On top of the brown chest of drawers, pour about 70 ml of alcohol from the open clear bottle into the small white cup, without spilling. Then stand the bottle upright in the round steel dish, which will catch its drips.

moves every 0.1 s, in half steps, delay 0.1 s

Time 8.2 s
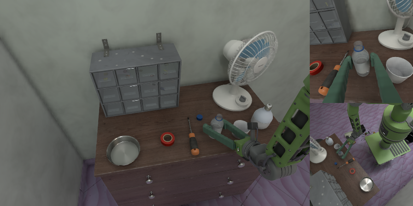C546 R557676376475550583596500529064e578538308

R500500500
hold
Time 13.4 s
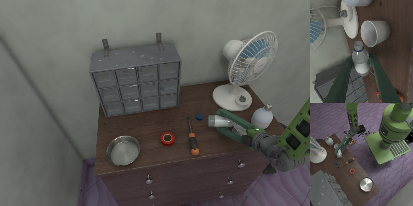C546 R564671380473550582501586448053e584533305

R501498502497504506500
R501496502498504505500
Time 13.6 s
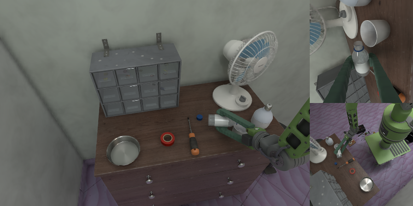C546 R564671381473550582498585447053e584533305

R501496502498504505500
R499498503498504505500
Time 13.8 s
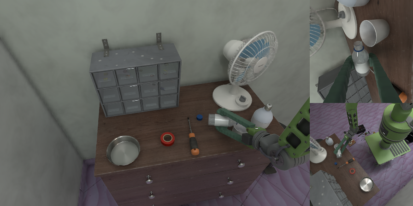C546 R565670381473550582495585447053e584533305

R500498504499504507500
R502496503498502508500
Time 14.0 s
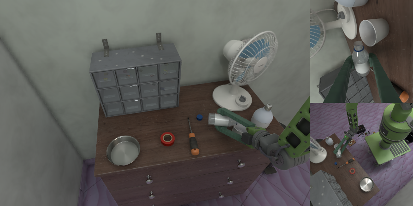C546 R564670381473550582492584446053e584533305

R503496501497502506500
R501496502498504505500
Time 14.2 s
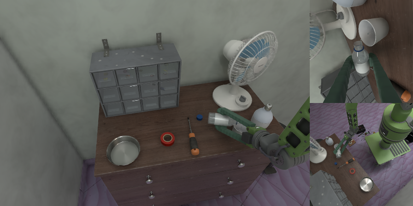C546 R565670382473550582489583446053e584532305

R499498503498506505500
R502498503497504506500
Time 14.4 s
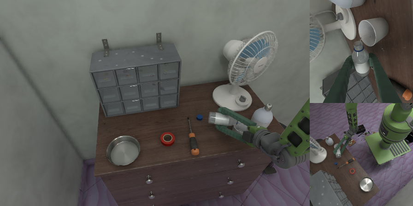C546 R565670382473550582487583445053e584532305

R504496503498504508500
R504496503498504508500
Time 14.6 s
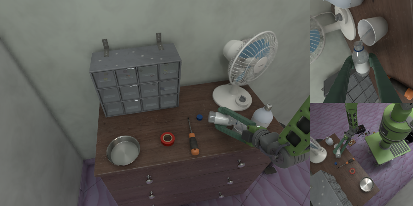C546 R565669382473550582484582445053e584532305

R499496503498504508500
R500494504498504508500
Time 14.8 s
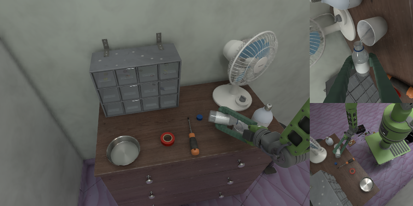C546 R565669382473550582480581444053e584532305

R502496503497504506500
R504496503497506506500
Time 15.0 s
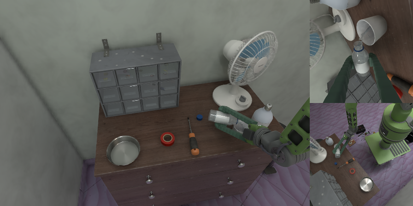C546 R565668383473550582477579444053e584531304

R502496503498506508500
R502496503498504508500
